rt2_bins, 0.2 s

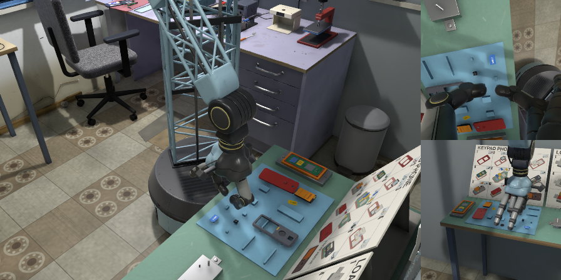R 757 -128 66, 0 1 -100, -93 -37 0, 15, tips 0 -20 158, 30 124 157, 0 18 160, -30 124 157. Camera 1421 -356 798, -77 20 -61, 26 97 0

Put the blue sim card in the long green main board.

0 135 110 119 127 128 154 230 128 128 128 128 128 128 128 128 128 128 128 128
